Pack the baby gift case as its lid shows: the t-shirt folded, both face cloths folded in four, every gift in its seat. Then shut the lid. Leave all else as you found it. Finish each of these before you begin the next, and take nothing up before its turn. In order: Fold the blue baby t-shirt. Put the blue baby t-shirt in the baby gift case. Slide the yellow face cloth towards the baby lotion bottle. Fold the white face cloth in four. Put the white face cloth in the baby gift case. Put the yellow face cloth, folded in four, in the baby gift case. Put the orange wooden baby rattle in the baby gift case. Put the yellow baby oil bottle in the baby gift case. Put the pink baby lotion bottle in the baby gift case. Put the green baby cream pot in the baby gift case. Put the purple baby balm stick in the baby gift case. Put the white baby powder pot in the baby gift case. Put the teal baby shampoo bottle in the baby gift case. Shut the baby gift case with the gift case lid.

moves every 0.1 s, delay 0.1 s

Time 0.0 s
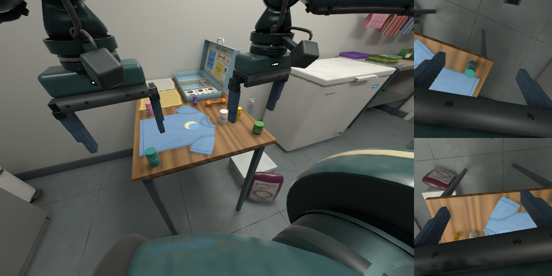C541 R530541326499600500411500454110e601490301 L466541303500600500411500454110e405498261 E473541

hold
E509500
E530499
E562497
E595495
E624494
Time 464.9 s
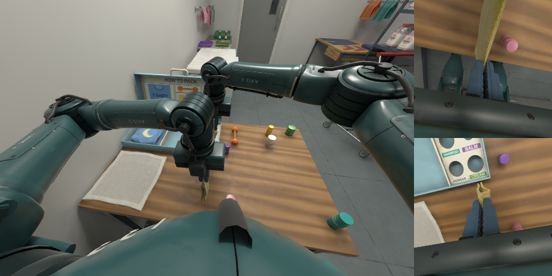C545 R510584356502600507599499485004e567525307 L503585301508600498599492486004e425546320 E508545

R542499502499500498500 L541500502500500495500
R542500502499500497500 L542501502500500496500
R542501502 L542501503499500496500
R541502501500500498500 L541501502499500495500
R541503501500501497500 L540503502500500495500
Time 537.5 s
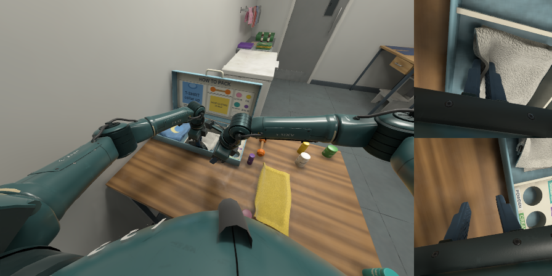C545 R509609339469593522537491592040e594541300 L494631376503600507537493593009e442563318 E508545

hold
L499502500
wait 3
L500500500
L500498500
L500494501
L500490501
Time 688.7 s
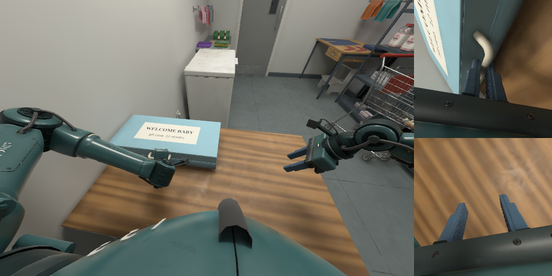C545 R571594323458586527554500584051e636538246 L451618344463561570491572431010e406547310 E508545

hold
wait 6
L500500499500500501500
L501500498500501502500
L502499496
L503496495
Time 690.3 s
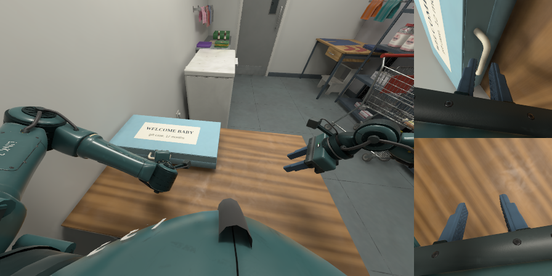C545 R571594323458586527554500584051e636538246 L454614338463561570489572431024e407547311 E508545

L511487487496501499504e507492505
L512485487495501499500e510484508
L513484487495501499504e511481509
L513484486495502499500e511484507
L512483486494502500505e511484506
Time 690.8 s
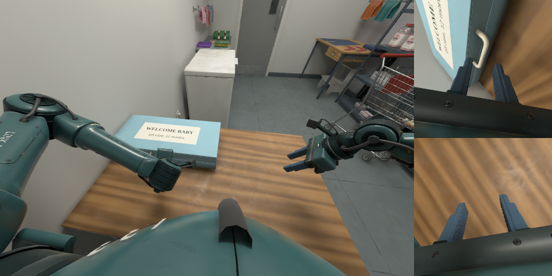C545 R571594323458586527554500584051e636538246 L460606332466567565489566426032e411541314 E508545

L512483487493501499500e510480506
L512483487493501499507e511476505
L511483487492502499500e506477503
L511482487491502498504e504478500
L509483489492501498500e502481499
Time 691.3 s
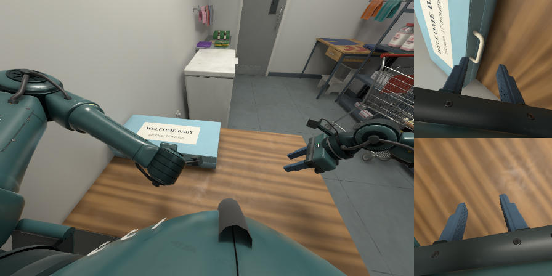C545 R571594323458586527554500584051e636539246 L466597324469576557487556418048e416531317 E508545

L508486490492501499500
L506489493494501499500
L504493495496501499500
L502496497
L501499499499500500503
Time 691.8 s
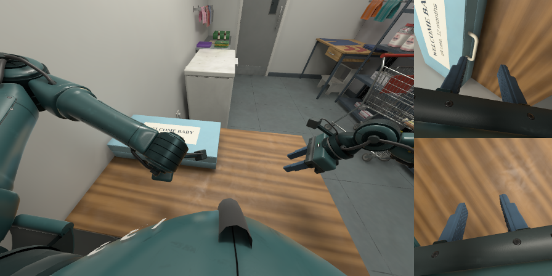C545 R571594323458586527554500584051e636538246 L469591320472583549486547413048e416524316 E508545

L500500500500500500500
hold
hold
hold
hold
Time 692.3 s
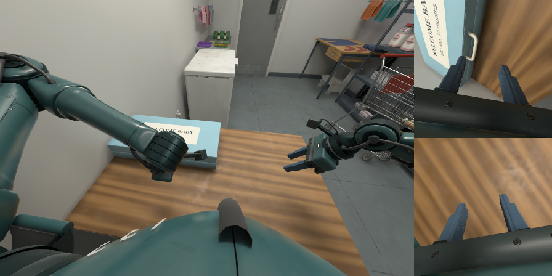C545 R571594323458586527554500584051e636538246 L469591320472583549486547413051e416524316 E508545

hold
hold
hold
hold
hold
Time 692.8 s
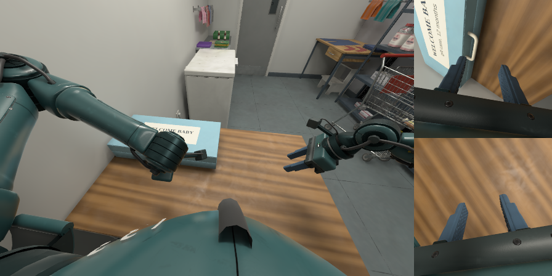C545 R571594323458586527554500584051e636538246 L469591320472583549486547413051e416524316 E508545

done
